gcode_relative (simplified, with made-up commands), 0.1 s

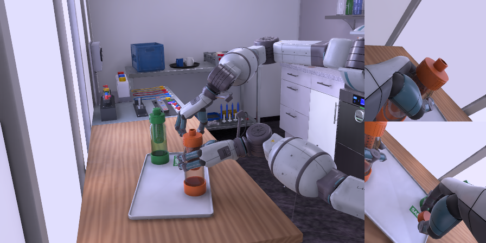R 603 -533 124, -5 -20 -98, 96 -29 1, 24, tips 21 35 153, 30 79 155, 6 80 154. L 722 -357 123, 44 -84 -33, -87 -48 5, 23, tips 27 -37 150, 30 -80 152, 6 -81 153. Camera 1197 619 576, -41 -86 -29, -89 45 -5

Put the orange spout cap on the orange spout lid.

T1 G91 G1 X6.6 Y16.6 Z15.5 A-0.1 B-0.3 C-0.6 S9.0
T2 G91 G1 X0.0 Y0.0 Z0.0 A0.0 B0.0 C0.0 S8.1
